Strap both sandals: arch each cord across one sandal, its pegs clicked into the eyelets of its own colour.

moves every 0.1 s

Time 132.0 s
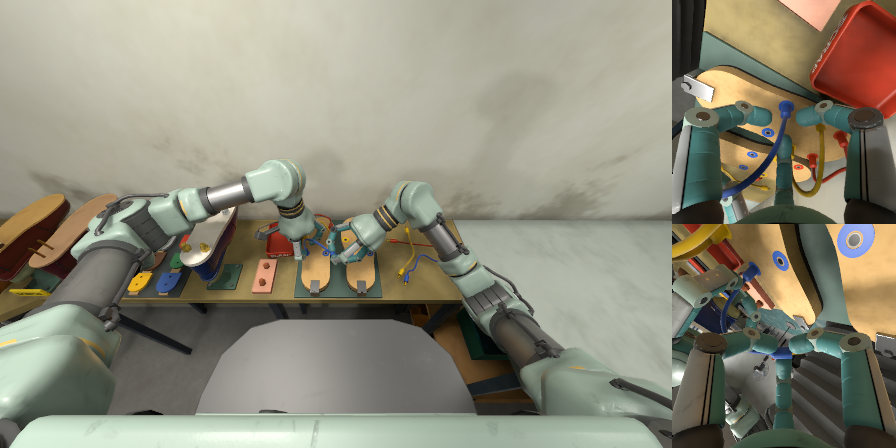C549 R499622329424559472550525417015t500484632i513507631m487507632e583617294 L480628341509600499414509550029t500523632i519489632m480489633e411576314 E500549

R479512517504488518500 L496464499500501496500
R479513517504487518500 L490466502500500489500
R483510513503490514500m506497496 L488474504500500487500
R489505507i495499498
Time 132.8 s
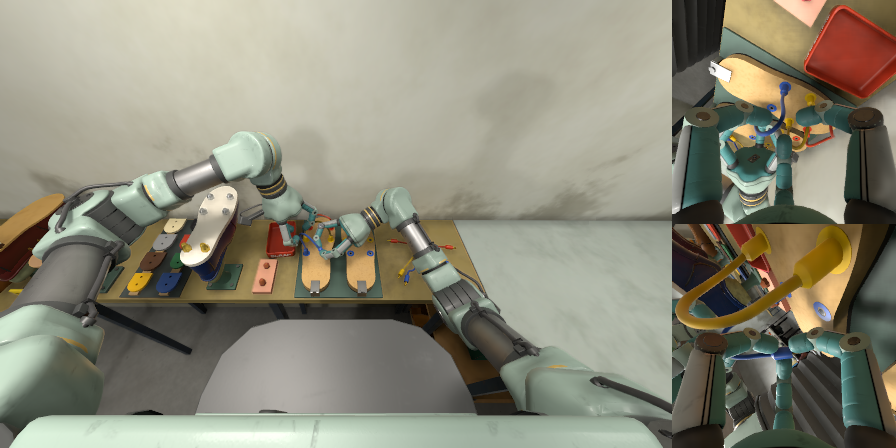C549 R491627335418541461555541427014t500485631i513507632m487508631e570619296 L478615342522598499416519551029t500523632i519489632m480489633e404571311 E500549

R522494485494504484500m507496496
R526494483493504481500i493500496 L500499498
R522496485494503484500
hold
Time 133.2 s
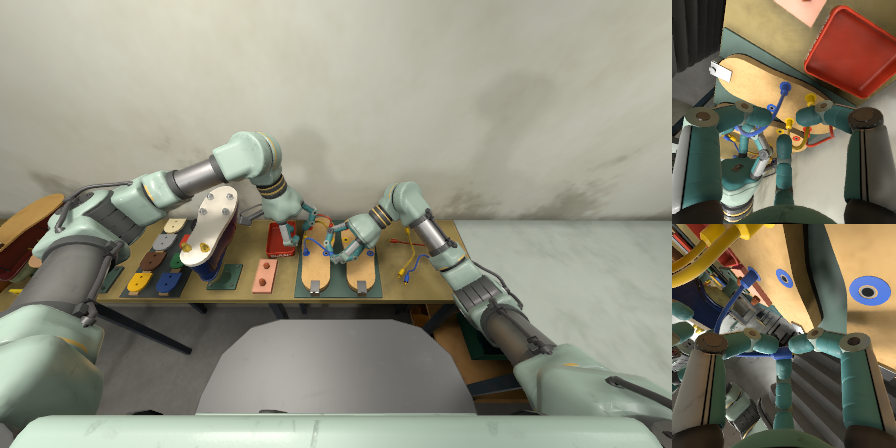C549 R500625330426555461558523422014t500485631i513507631m487507631e581615297 L477615342522598499416519551029t500523632i519489632m480489633e403571311 E500549

R504498496499501497500
Ri494499497
hold
hold
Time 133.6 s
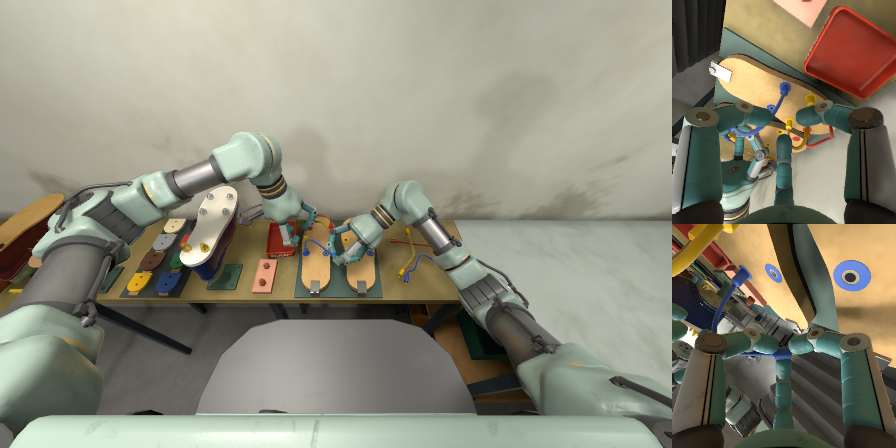C549 R501625329427557462558521421014t500485631i513507631m487507631e582614297 L477615342522598499416519551029t500523632i519489632m480489633e404571311 E500549

Rt500501499i497499498m504498498
Rt500500499i499500500m501500500
Rt500498500i501501500m499501500
Rt500497500i502502500m498501500
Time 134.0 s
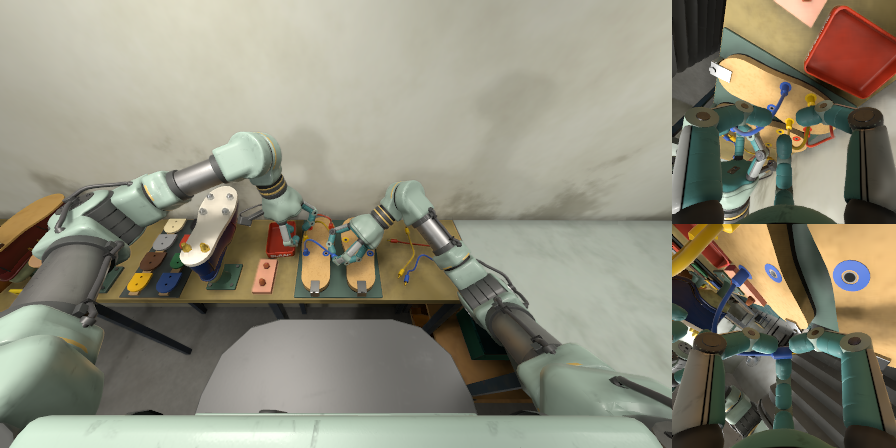C549 R501625329427557462558521421017t500484631i514507632m485508632e582614297 L477615342522598499416519551029t500523632i519489632m480489633e403571311 E500549

Rt500496500i503503499m497502499
Rt500492501i508505500m493504500
Rt500492501i508505501m492505501
Rm494504501
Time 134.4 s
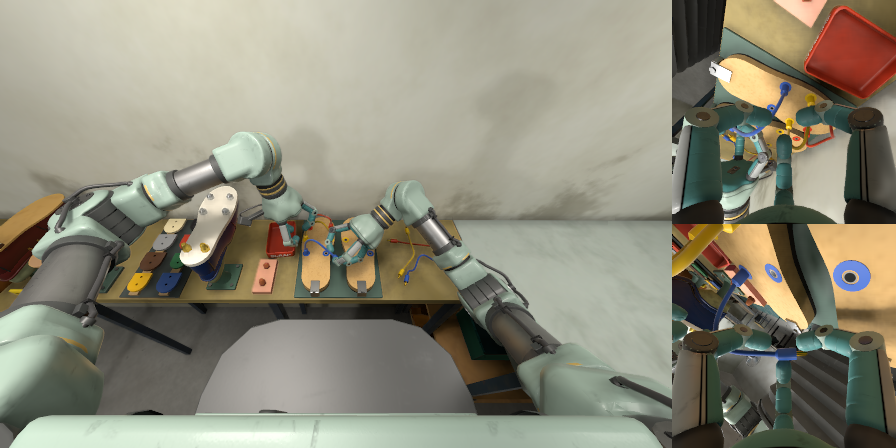C549 R501625329427557462558521421032t500476632i521512632m479512632e582614297 L477615342522598499416519551029t500523632i519489632m480489633e403571311 E500549

hold
hold
hold
hold
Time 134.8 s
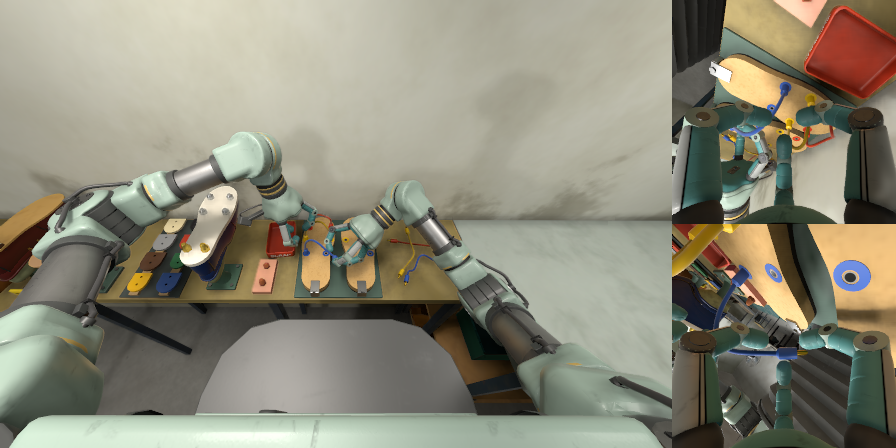C549 R501625329427557462558521421037t500474632i522513632m477513633e582614297 L477615342522598499416519551029t500523632i519489632m480489633e403571311 E500549

R505496501 L501497499500499500500
R514490505 L501494499498497499500
R523485509 L504491498496494499500
R529484510501501501500 L507488496493489499500
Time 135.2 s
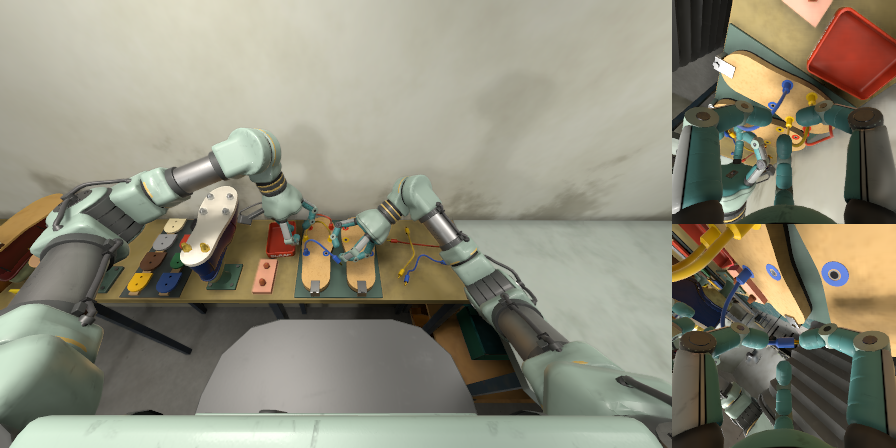C549 R506622332427557462558521421037t500474632i522513632m477513633e585612298 L478613342523597497414522546029t500523632i519489632m480489633e404570312 E500549

R530489508e516492500 L512488493490486499500
R527495504501501502500 L516489491489483499500
R521501500 L519491490488483499500
R517503498501501501500 L520492489488483499500e514495508
